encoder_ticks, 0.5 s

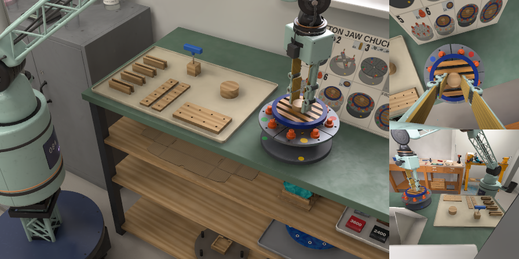R joints 5 49 63 0 68 142, 998 -79 166, 0 0 -100, 55 -84 0, 44. Torso joints 57. Base. Camera 778 -1314 1025, -7 78 -62, 100 6 -4
2101,2603,2767,2046,2822,3668,44,57,0,0,2048

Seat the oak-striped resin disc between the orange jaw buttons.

2100,2608,2775,2046,2810,3668,35,57,0,0,2048
